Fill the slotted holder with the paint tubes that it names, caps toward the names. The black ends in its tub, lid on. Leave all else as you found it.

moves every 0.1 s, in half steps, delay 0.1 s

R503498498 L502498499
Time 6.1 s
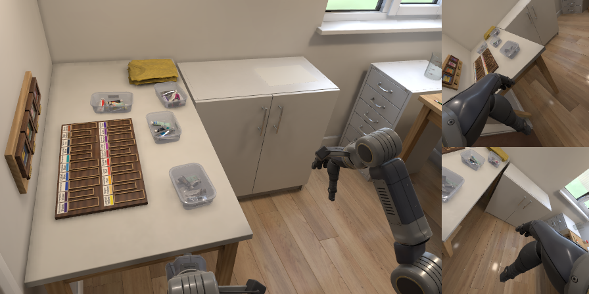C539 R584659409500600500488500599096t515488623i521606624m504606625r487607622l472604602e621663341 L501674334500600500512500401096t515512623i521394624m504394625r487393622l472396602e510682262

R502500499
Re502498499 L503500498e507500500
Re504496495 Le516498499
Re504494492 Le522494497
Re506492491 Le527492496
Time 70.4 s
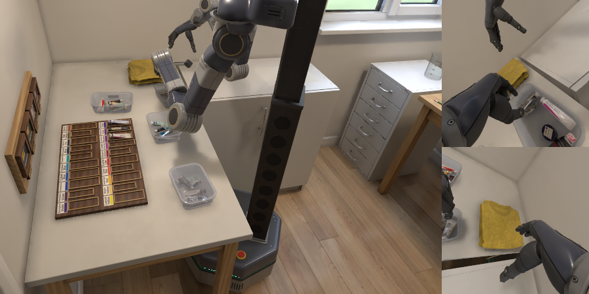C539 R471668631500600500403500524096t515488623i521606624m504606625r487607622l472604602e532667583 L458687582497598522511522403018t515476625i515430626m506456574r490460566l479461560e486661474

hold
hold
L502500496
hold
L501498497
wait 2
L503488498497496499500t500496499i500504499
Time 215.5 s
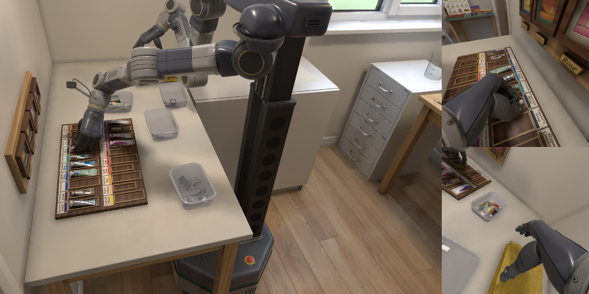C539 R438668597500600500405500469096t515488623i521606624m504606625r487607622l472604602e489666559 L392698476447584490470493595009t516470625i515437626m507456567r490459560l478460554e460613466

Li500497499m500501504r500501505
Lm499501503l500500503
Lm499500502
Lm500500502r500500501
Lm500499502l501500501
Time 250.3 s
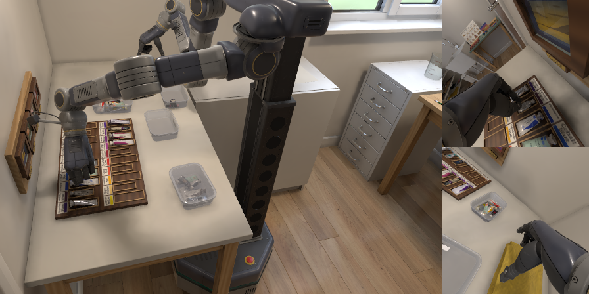C539 R438668597500600500405500469072t515488623i516605624m506545580r490540574l478538572e489666559 L411689425500600500470500595000t514461625i518450625m507457573r490459565l479461559e463598420

Rm500499495l501500494
Rr501500498
Rl500501499
Rr500500498
Rr500500498
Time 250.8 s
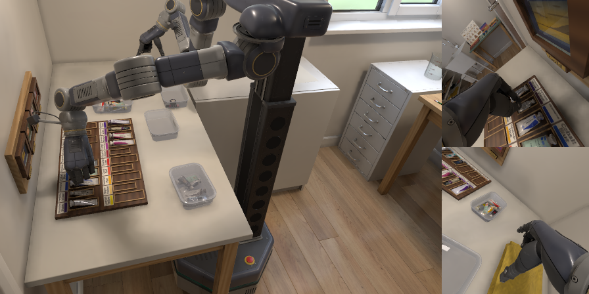C539 R438668597500600500405500469072t515488623i515606624m506543574r490539568l479539560e489666559 L411689425500600500470500595000t514461625i518450625m507457573r490459565l479461559e463598420

Rr500501498
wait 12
Rt500501500i500499500
R498498494500494500500t500509502i500491502
R494498487500486500500t500512501i500488501e508502512
R486498476499474503500t500515501i500485501e518500524
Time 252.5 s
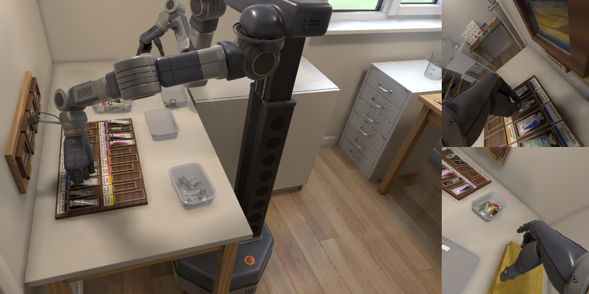C539 R438668596500600500406500466064t515493624i516600625m506543574r490540566l478539560e490666560 L411689425500600500470500595000t514461625i518450625m507457573r490459565l479461559e463598420

R481498465498462504500t500511500i500488500e521498531
R473498453498448504500t500511500i500488500e516494542
R466500443496436505500t500512500i500488500e509490552
R462500436496430505500t500512500i500488500e498484557
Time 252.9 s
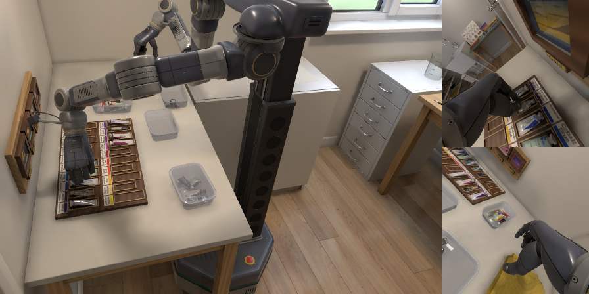C539 R433668590498600499418498442043t515506625i516585625m506543574r490540566l478539560e493666566 L411689425500600500470500595000t514461625i518450625m507457573r490459565l479461559e463598419

R461500435495430503500t500510500i500488500e484480559
R461500435493428504500t500509500i500488500e470476559
R461498435493428504500t500509500i500490500e458468562
R460500433494428502500t500510500i500495500e451456570 L502498499
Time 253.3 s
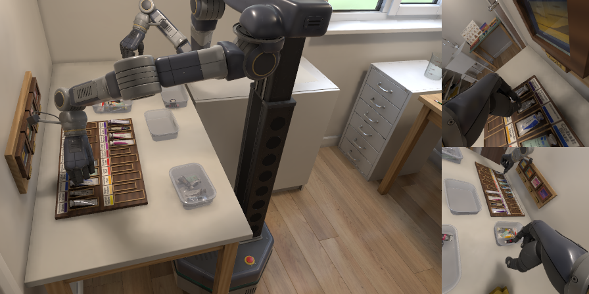C539 R423668574498600493466493406020t515521625i516568626m506543574r490540566l478539560e487660583 L411689425500600500470500595000t514461625i518450625m507457573r490459565l479461559e463598419

R460506433494428502500t500504499i500495499e443444572
R459518436494430502500t501516495i502482494m500500498r500500498l501500498e432436563
R459534436493430500500t500502499i500497499m500501500r499500500l501500500e416432547
R461548435493430500500t501512497i502491497m500500498r500500498l500500498e403430524
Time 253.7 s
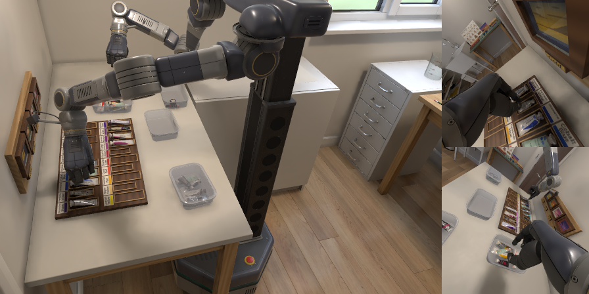C539 R414671560503599489520489403000t516534622i517554623m506543573r490540565l479539559e472646596 L411689425500600500470500595000t514461625i518450625m507457573r490459565l479461559e463598420

R463558438494434499500t499495502i498510503m500500501r500500501l500500501e396438493
R468556449494446499500t500502500i500499500m500499500r501500500l500499500e410458467
R479548466496462501500t499494502i498508502m500500501r500500501l500500501
R492534481498480501500m500500501
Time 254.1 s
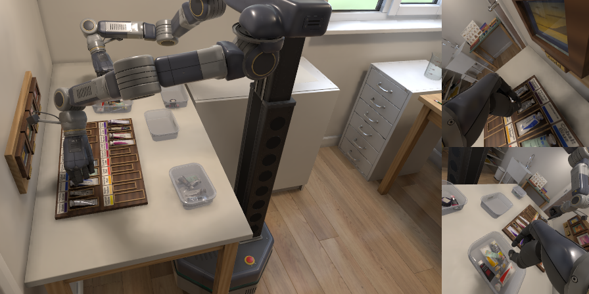C539 R407682549510599488557485419002t515534623i516558624m506543574r490540565l479539559e456637594 L411689425500600500470500595000t514461625i518450625m507457573r490459565l479461559e463598420

R500518493
R503506498
R502500499501500502500i500501501
R502498499
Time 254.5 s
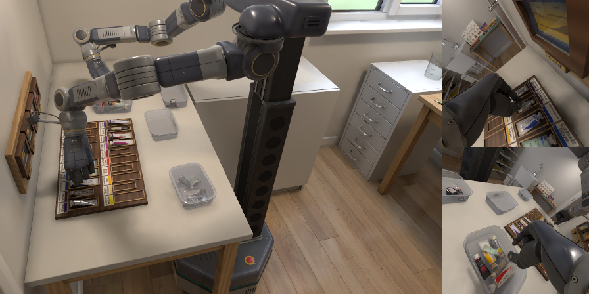C539 R405687546510599488564484425007t515531624i515562625m506543575r490540566l478539560e452637590 L411689425500600500470500595000t514461625i518450625m507457573r490459565l479461559e463598419

hold
hold
hold
hold
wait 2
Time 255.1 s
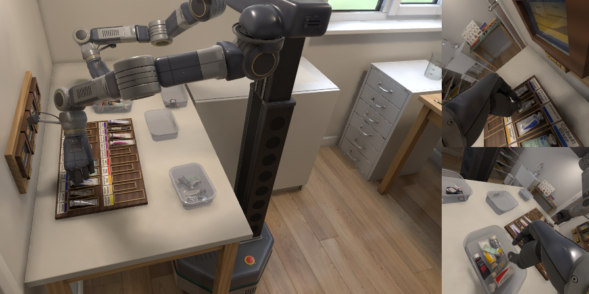C539 R405687546510599488564485425008t515531624i515563626m506543575r490540566l478539560e452637590 L411689425500600500470500595000t514461625i518450625m507457573r490459565l479461559e463598419

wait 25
R503500501500498500500
R504504502500494500500
R505510504500492500500
R504524502
R503540501
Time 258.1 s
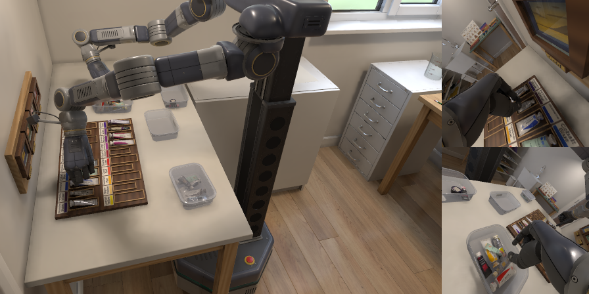C539 R406691547511599489567484428008t515531624i515563626m506543575r490540566l478539560e452637589 L411689425500600500470500595000t514461625i518450625m507457573r490459565l479461559e463598419

R503548498
R503546498
R503532501
R503514501
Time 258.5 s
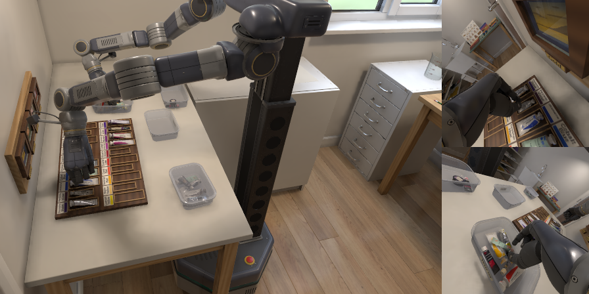C539 R406700547511599489567484428008t515531624i515563626m506543575r490540566l478539560e451638586 L411689425500600500470500595000t514461625i518450625m507457573r490459565l479461559e463598419

R502504499
hold
hold
Rt500503501i500495500
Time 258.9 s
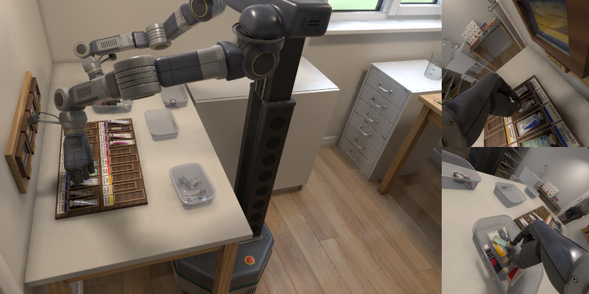C539 R405701547511599489567484428008t515531624i515563626m506543575r490540566l478539560e451639586 L411689425500600500470500595000t514461625i518450625m507457573r490459565l479461559e463598419

Rt500504501i500494500
Rt500505500i501493500
Rt500507499i501492499
Rt500506499i501491499
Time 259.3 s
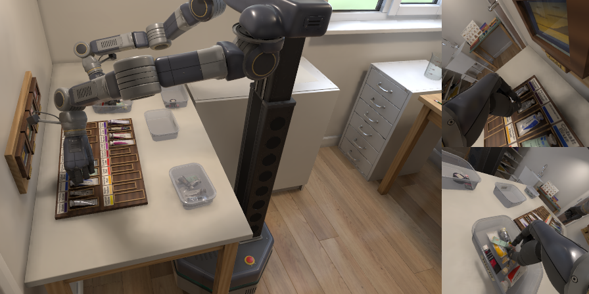C539 R405701547511599489567484428001t515535625i516559627m506543575r490540566l478539560e451639586 L411689424500600500470500595000t514461625i518450625m507457573r490459565l479461559e463598419

Rt501503499i501494498
Rt501507498i502490497m500500498r500500499l501500499
Rt501512496i502487495m500500497r500500497l501500497
Rt501512496i501493497m500500497
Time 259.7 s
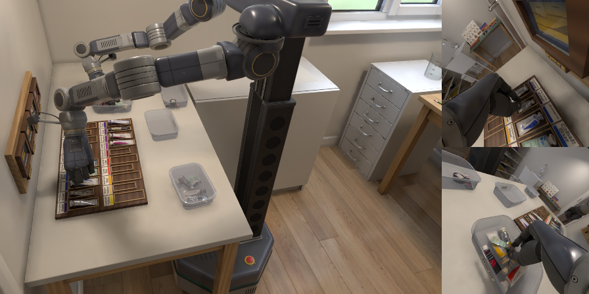C539 R405701547511599489567484428000t515533625i516554626m506543573r490540565l479539559e451639586 L411689425500600500470500595000t514461625i518450625m507457573r490459565l479461559e463598419

Rt501510497i501495498m500500497r500500497
Rt501508497i500497498m500500497r500500497l500500498
Rm500500497l500500498
Rt501510497i500497498m500500497r500501498
Ri501497498l500501499
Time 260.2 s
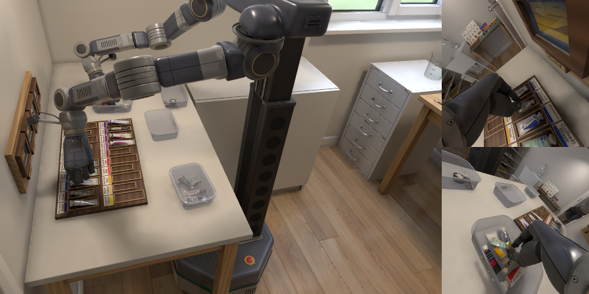C539 R405701547511599489567484428001t515532625i516553626m506543569r490540561l479539555e451639586 L411689425500600500470500595000t514461625i518450625m507457573r490459565l479461559e463598419

hold
R503488501
R503474501
R503450498e498486516
